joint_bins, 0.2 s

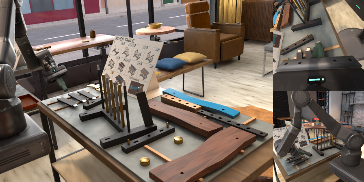R joints -58 58 89 -27 83 -2, 389 231 101, 4 -81 -58, -97 12 -23, 0. Torso joints 492. Base. Camera -71 -1003 532, 55 76 -35, 79 -60 -8

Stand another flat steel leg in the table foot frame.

122 135 114 130 138 110 89 128 128 128 128
